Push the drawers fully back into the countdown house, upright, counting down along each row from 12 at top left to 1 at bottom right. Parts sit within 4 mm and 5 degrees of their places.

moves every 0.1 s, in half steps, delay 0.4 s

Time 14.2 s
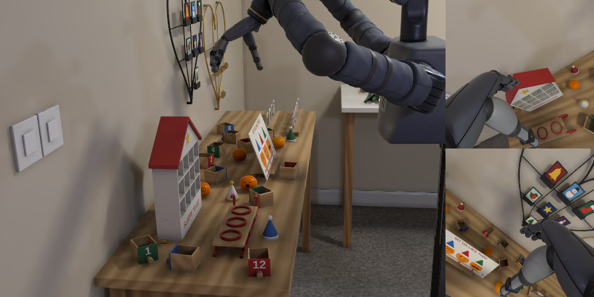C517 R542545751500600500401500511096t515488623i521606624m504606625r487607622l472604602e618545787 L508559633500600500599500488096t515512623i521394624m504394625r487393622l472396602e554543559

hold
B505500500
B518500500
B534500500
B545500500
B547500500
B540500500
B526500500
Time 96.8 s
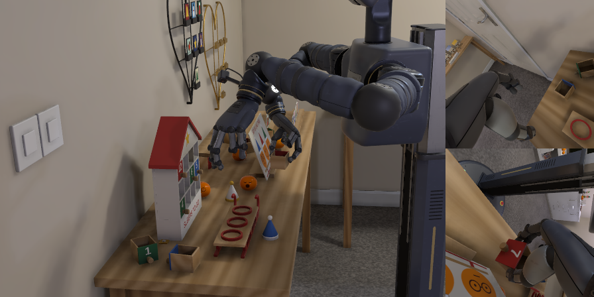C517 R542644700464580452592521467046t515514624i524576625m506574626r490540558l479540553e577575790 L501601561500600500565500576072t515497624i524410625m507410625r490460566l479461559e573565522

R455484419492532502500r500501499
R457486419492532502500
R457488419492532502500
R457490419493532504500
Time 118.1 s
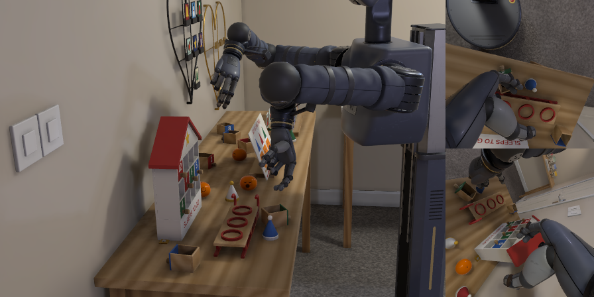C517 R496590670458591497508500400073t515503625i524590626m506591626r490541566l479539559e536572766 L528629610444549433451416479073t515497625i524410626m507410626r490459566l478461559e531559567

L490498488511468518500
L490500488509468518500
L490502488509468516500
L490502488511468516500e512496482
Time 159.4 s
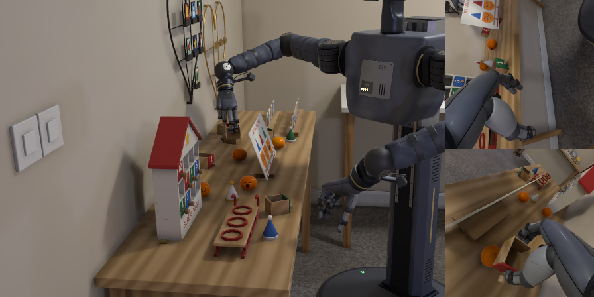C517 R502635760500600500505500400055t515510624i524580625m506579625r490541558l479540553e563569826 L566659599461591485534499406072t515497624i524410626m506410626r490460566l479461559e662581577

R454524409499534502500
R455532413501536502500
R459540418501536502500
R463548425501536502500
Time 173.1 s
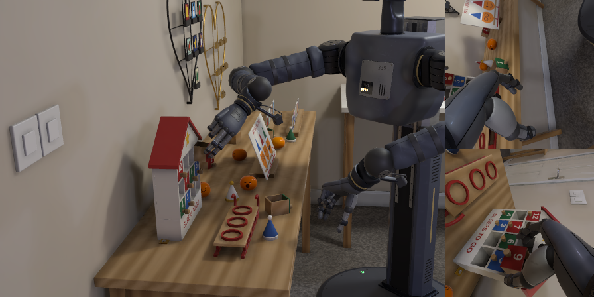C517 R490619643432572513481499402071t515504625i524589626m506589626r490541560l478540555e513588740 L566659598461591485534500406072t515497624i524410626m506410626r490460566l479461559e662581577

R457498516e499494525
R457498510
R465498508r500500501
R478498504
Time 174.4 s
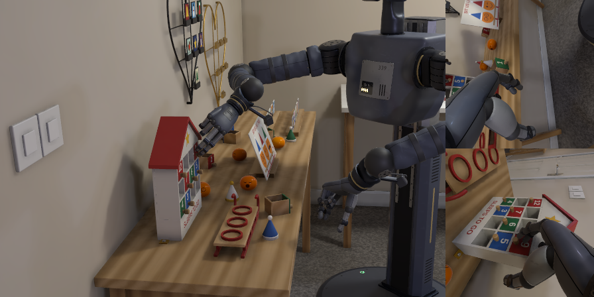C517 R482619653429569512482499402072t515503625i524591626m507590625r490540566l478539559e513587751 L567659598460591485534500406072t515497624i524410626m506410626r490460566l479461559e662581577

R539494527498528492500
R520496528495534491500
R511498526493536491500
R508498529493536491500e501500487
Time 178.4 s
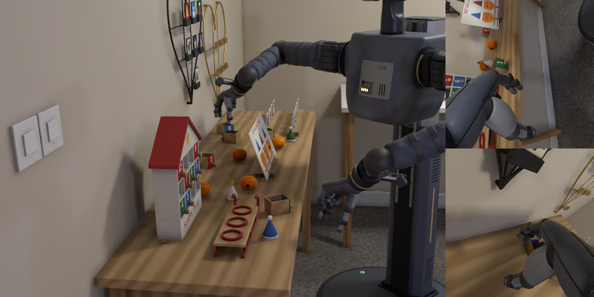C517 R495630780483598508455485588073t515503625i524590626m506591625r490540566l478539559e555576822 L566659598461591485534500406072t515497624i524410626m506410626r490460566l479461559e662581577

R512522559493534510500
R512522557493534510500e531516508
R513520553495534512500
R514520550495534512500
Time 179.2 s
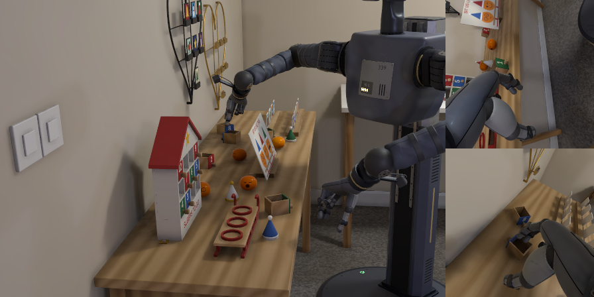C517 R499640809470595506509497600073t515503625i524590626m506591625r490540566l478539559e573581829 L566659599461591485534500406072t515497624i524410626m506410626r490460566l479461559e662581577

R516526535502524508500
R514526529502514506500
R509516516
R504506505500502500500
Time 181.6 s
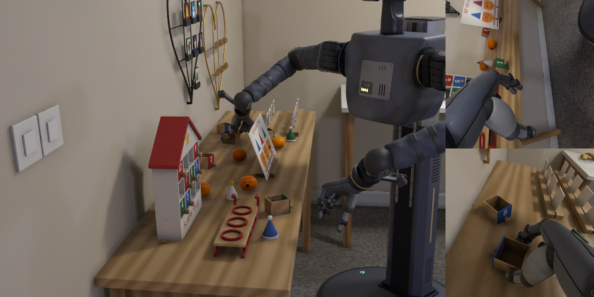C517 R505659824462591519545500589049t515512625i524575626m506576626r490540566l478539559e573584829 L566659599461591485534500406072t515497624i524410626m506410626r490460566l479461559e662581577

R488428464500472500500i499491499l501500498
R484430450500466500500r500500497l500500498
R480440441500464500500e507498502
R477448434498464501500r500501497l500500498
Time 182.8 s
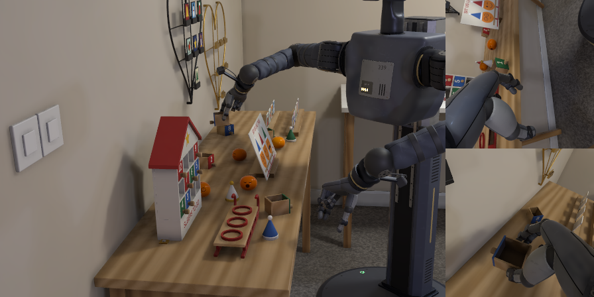C517 R495631792460591494490502599045t515515624i523575625m506575625r490541557l478541552e572580829 L566659599461591485534500406072t515497624i524410626m506410626r490460566l479461559e662581577

R473504412500464500500
R474512414498464501500
R473516416498464501500
R474524420500464500500
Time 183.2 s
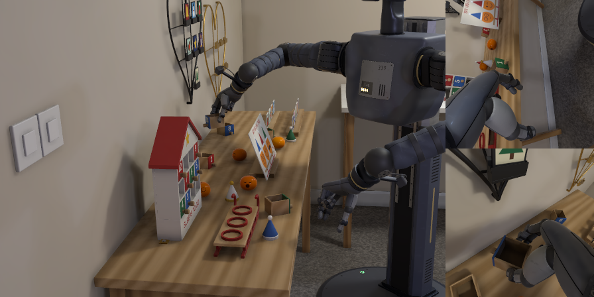C517 R489628772463591483464503593045t515515624i523575625m506575625r490542556l478542551e560579825 L566659599461591485534499406072t515497624i524410626m506410626r490460566l479461559e662581577

R475528424501464502500
R476534430501464502500
R476536436499464502500
R478540442499464502500
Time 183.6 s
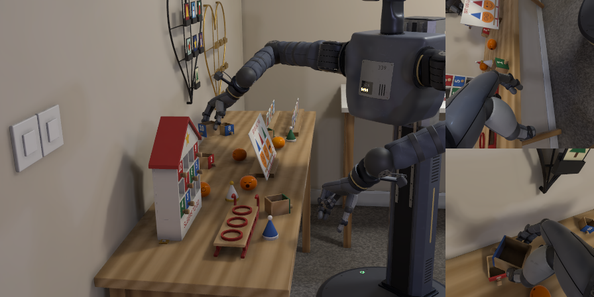C517 R483631753469591473440503580045t515515624i523575625m506575625r490543556l478542550e548575818 L566659598461591485534499406072t515497624i524410626m506410626r490460566l479461559e662581577

R478544450499462504500
R480546458499462504500
R482544464501464502500
R481544470501464502500
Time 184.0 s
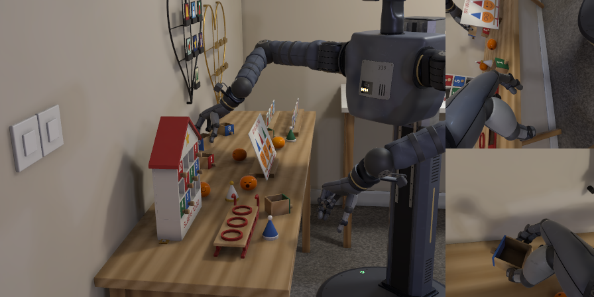C517 R478639737477591466421502561045t515515624i523575625m506575625r490543556l478542550e539573811 L566659598461591485534500406072t515497624i524410626m506410626r490460566l479461559e662581577

R483544476499464502500
R487542485498472501500
R489536491498482501500e486500485
R491526496
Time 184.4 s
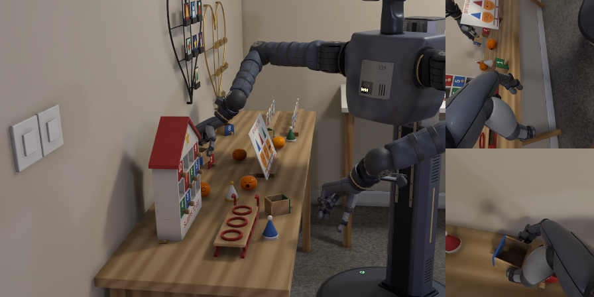C517 R474649728485591461407500536045t515515624i523575625m506575625r490543556l478542550e534574806 L566659599461591485534500406072t515497624i524410626m506410626r490460566l479461559e662581577

R494516500
R498508501
hold
hold
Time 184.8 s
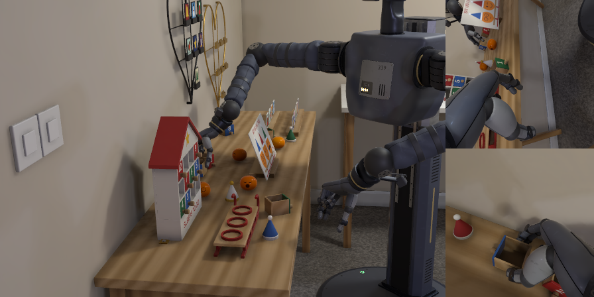C517 R471658724492590458402500518045t515515624i523575625m506575625r490543556l478542550e531575803 L566659599461591485534499406072t515497624i524410626m506410626r490460566l479461559e662581577

Rt500514498i500493499m500493498
Rt500505500i500498500m500498500
Rt500499500i500501500m500501500
Rt500498500i500502500m500502500
Rt500497500i500504500m500503500
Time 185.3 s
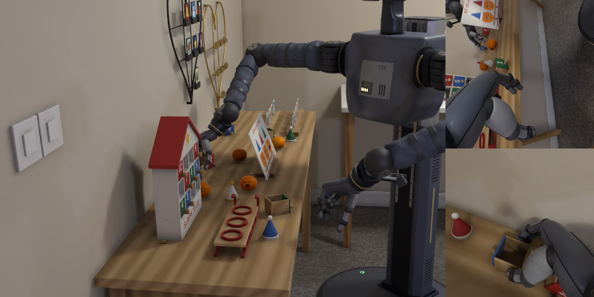C517 R470659724492590458402500518045t515515624i523575625m506575625r490543556l478542550e530575802 L566659599461591485534500406072t515497624i524410626m506410626r490460566l479461559e662581577

Rt500496500i500504500m500504500
Rt500489500i500512500m500513500r500500503l501498504
Rt500492500i500511500r500499504l500499503
Rr500498507l501498506
Rr500499504l500499503
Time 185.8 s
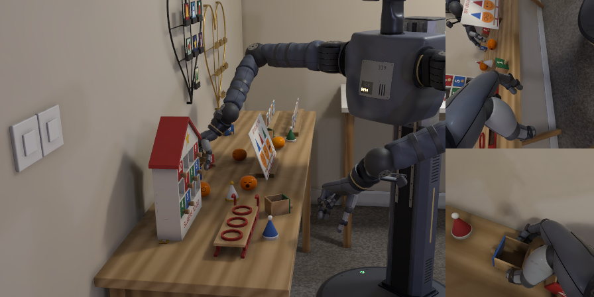C517 R470659724492590458402500519050t515512624i524578626m506577625r490543556l478542550e530575802 L566659599461591485534500406072t515497624i524410626m506410626r490460566l479461559e662581577

Rr500500504l501498503
Rr500500502l501499503
R500498500r500500502
Rr500500502l500500502
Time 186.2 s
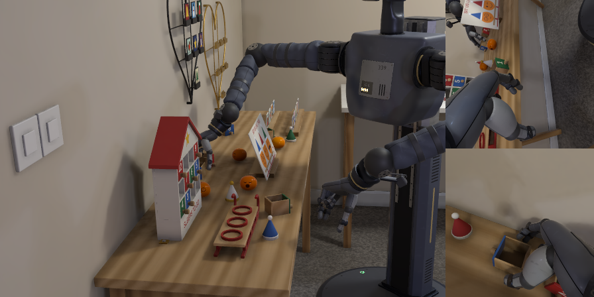C517 R470659724492590458402500519071t515503624i524589626m506589626r490541560l478540554e530575802 L566659599461591485534500406072t515497624i524410626m506410626r490460566l479461559e662581577

R501494502502500499500r500500502
R501478510504500499500r500499501
R503460518508500498500r500499501
R510454520518500499500
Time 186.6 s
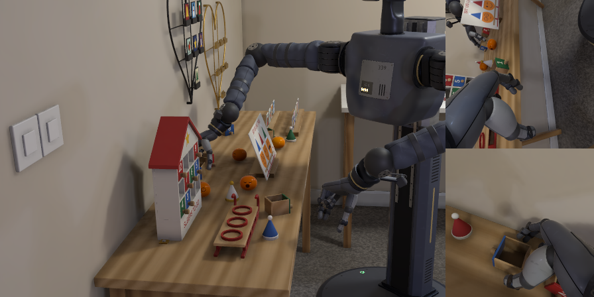C517 R470659724492590458402500519072t515503624i524590626m506590625r490541564l479538558e530575802 L566659599461591485534500406072t515497624i524410626m506410626r490460566l479461559e662581577

R516458519531500498500
R520460511536500496500
R522462504538500496500
R522464498538500496500
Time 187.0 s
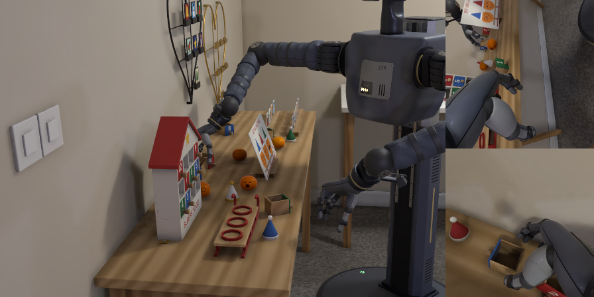C517 R471654726493592461402500519072t515503624i524590626m506590625r490540566l479539559e532574804 L566659598461591485534500406072t515497624i524410626m506410626r490460566l479461559e662581577

R518466491536500496500
R514472484536502496500e459474443
R509478479536502494500
R501484473537500492500
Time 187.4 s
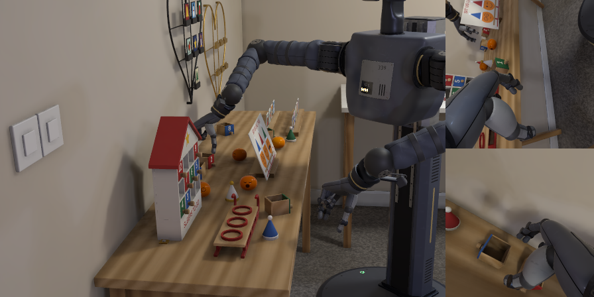C517 R475645730495599488402497518072t515503624i524590626m506590625r490540566l479539559e531572804 L566659598461591485534500406072t515497624i524410626m506410626r490460566l479461559e662581577

R493494469537500490500
R484504463535502490500
R477516463535502490500
R471528464535500490500e470502392
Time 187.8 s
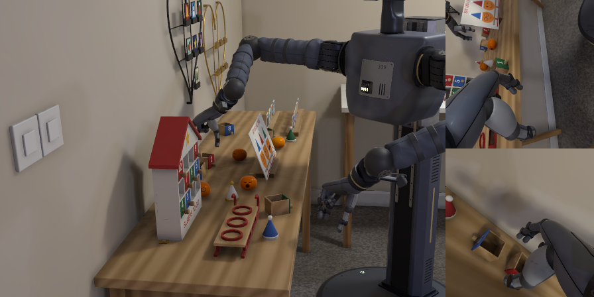C517 R478639728498599512402496518072t515503624i524590626m506590625r490540566l479539559e524567793 L566659599461591485534499406072t515497624i524410626m506410626r490460566l479461559e662581577

R468538467533500491500e478508390
R475542476525500493500e487520416
R484540486517500495500
R493524496
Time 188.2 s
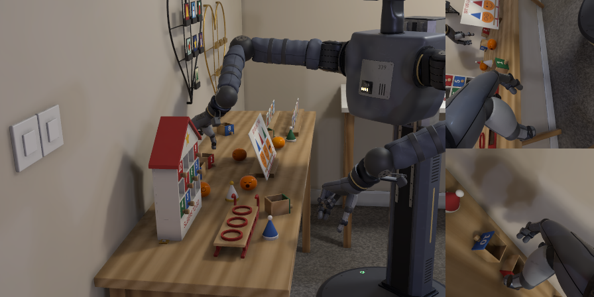C517 R475640721506591541402499518072t515503624i524590626m506590625r490540566l479539559e515565772 L566659599461591485534499406072t515497624i524410626m506410626r490460566l479461559e662581577

hold
hold
hold
R499516498500502500500t500505500i500497500m500496500
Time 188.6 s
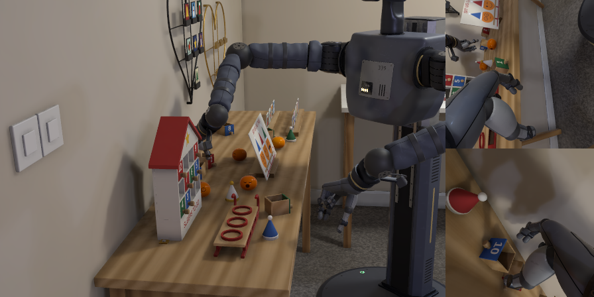C517 R470649717511582556402500519072t515503624i524590626m506590625r490540566l479539559e511568753 L566659598461591485534500406072t515497624i524410626m506410626r490460566l479461559e662581577

R497534497i500496500m500495500
R499542498500502500500t500505500i500496500
R500540500t500505500i500496500m500495500
R500528500t500505500i500496500m500495500
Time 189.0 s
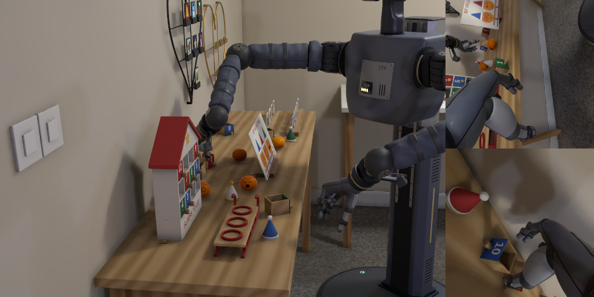C517 R470649717511582556402500519072t515503624i524590626m506590625r490540566l479539559e511569753 L566659598460591485534500406072t515497624i524410626m506410626r490460566l479461559e662581577

R500518500t500505500i500496500m500495500
R500510500t500504500i500496500m500495500
Rt500504500i500495500m500495500
Rt500504500i500495500m500495500
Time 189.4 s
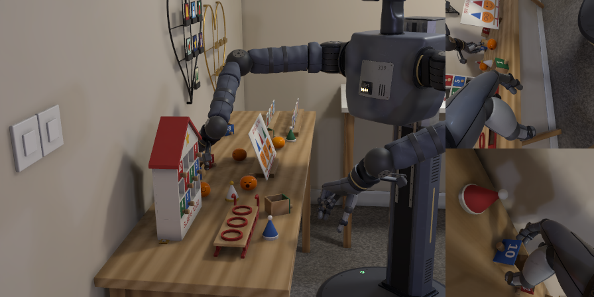C517 R470658717512582556402500520060t515509624i524585626m506584626r490540566l479539559e511574750 L566659598461591485534500406072t515497624i524410626m506410626r490460566l479461559e662581577

Rt500504500i500495500m500495500
Rt500499500i500495500m500500499
Ri500498500
Rt500507500i500498500m500496499r500500499
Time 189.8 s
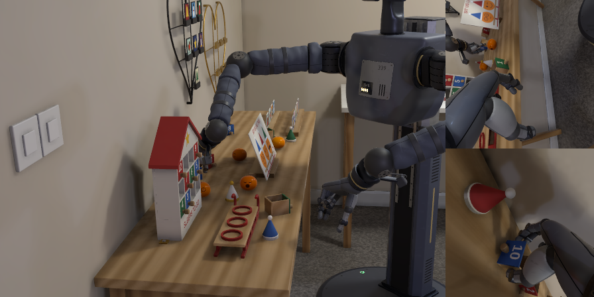C517 R470660716512582556402500520050t515514624i524580626m506578626r490540566l479539559e511576749 L566659598461591485534500406072t515497624i524410626m506410626r490460566l479461559e662581577

Rt501515498i500496499m500493499r500500497l501501498
Rt501520497i499493499m500491499
Ri499492499m500491498r500500497l501501497
Rt501518497i499490498m500489497r500500497
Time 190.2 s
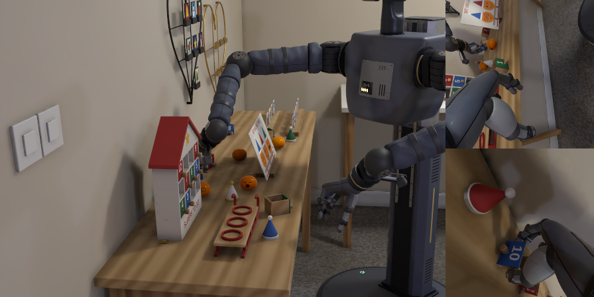C517 R470660717512582556402500520049t515513624i524576626m506577625r490540566l479539559e511576749 L566659598461591485534500406072t515497624i524410626m506410626r490460566l479461559e662581577

Rl500500498
Rr500500497l500500498
hold
Rm500490498r500500497l500501498
R501498498
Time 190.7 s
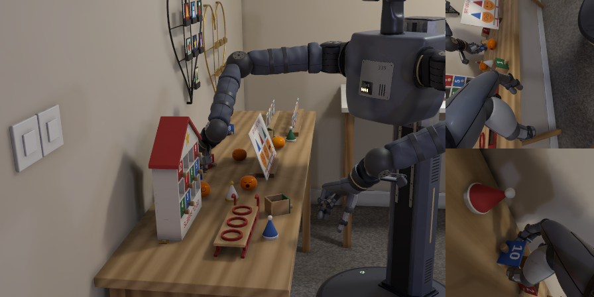C517 R470660717512582556402500520045t515516624i524576625m506576625r490540562l479540556e511576749 L566659598461591485534500406072t515497624i524410626m506410626r490460566l479461559e662581577

R506490492500496500500i499492499r500501498l500501498
R514480482500488500500e498482494
R524472466502476499500
R534468451501466498500r499501499l500501499
R540468441501464498500
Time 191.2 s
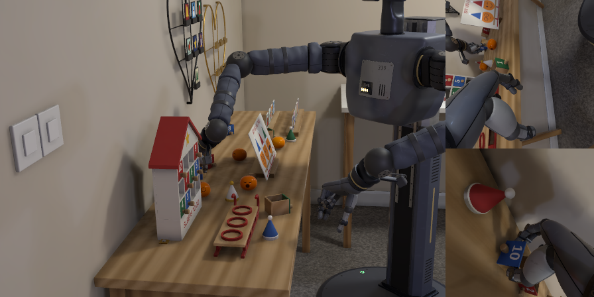C517 R470659716511582556402500520045t515515624i524576625m506576625r491540558l479541553e511576749 L566659598461591485534500406072t515497624i524410626m506410626r490460566l479461559e662581577

R541466432499464496500
R544466426499464496500r500501499l500500499e503472472
R545464421501466496500e504472468
R544464419501466496500e505478459
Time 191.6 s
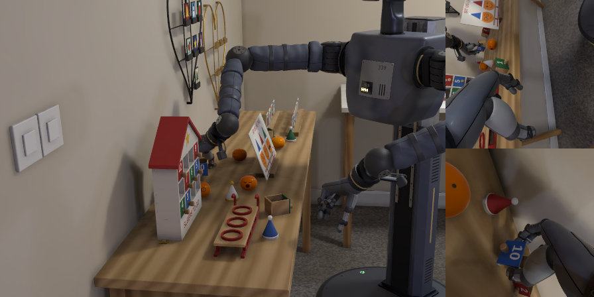C517 R475653708501582558400501500045t515516624i524576625m506576625r490541557l478541552e511571748 L566659598461591485534500406072t515497624i524410626m506410626r490460566l479461559e662581577

R543466415501466496500e507476459
R540466414501466496500
R538466413501468498500
R534464414500468500500
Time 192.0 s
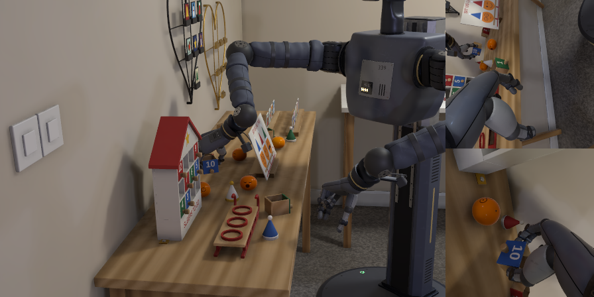C517 R484646691488582556404504473045t515516624i524576625m506576625r490542556l478542551e512566743 L566659598461591485534500406072t515497624i524410626m506410626r490460566l479461559e662581577

R532466412500466500500e515480450
R528466413502466501500e517480450
R524468414503466503500e518482453
R518468416500464506500
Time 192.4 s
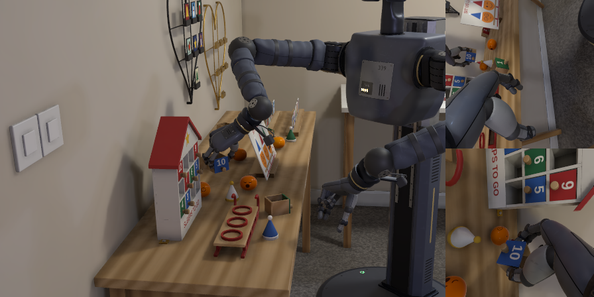C517 R492639675477581553412506453045t515516624i524576625m506576625r490542556l478542551e514562733 L566659598461591485534500406072t515497624i524410626m506410626r490460566l479461559e662581577

R512468422500464506500
R505470430500464506500
R499470436498464509500
R492472442498464509500
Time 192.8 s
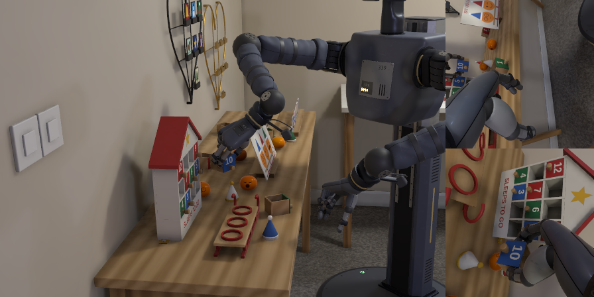C517 R498631653461580546429506429045t515516624i524576625m506576625r490542556l478542551e517558722 L566659598461591485534500406072t515497624i524410626m506410626r490460566l479461559e662581577

R484474450498462507500e502486501
R477478463498462507500
R472480475497464505500
R467486486499472502500
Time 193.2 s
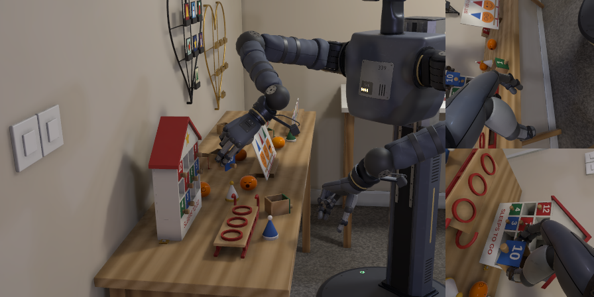C517 R498624637445577533451502413045t515516624i524576625m506576625r490542556l478542551e520556716 L566659598461591485534500406072t515497624i524410626m506410626r490460566l479461559e662581577

R463490494499482502500
R477496498
R494500500500498500500
hold
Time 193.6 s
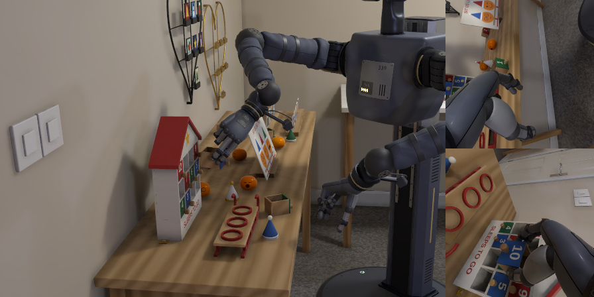C517 R493619628436575516476500403045t515516624i524576625m506576625r490542556l478542551e520554719 L567659598460591485534500406072t515497624i524410626m506410626r490460566l479461559e662581577

hold
R495502504501498504500
R489504505502498508500
R483508505
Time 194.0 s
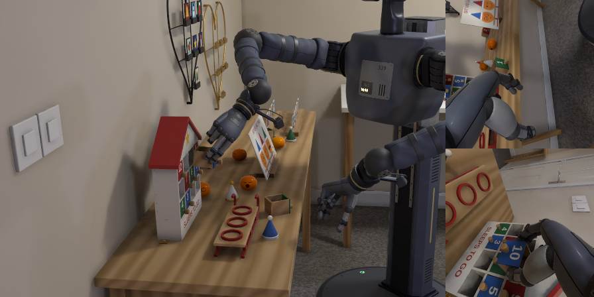C517 R488619628434574512482500402045t515516624i524576625m506576625r490542556l478542551e519554721 L566659598461591485534500406072t515497624i524410626m506410626r490460566l479461559e662581577

R478508504500500500500
R476500504497500490500
R474490505498500484500
R474488505498500484500
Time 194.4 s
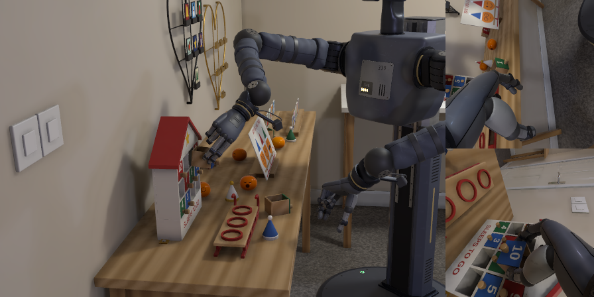C517 R487619628432572512483500402045t515516624i524576625m506576625r490542556l478542551e518554721 L566659598461591485534500406072t515497624i524410626m506410626r490460566l479461559e662581577

R476492504497500488500
R487496504
R496498501
hold
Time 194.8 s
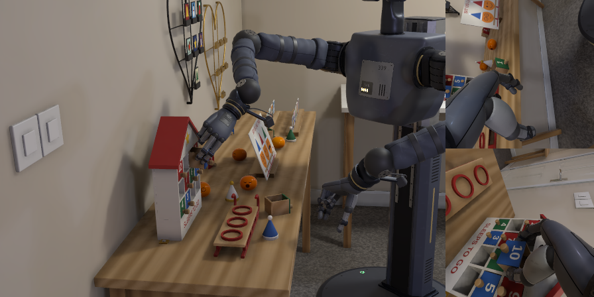C517 R482619629436576512483500402045t515516624i524576625m506576625r490542556l478542551e517555723 L566659598461591485534500406072t515497624i524410626m506410626r490460566l479461559e662581577

Ri500492499m499489497r500501499
Rt500514498i500494499m499492498r500501500
R500500500t500505500i500498500m500497500
R498500501t500499500i500501500m501501500r500499500
Rt500498500i500502500m501502500
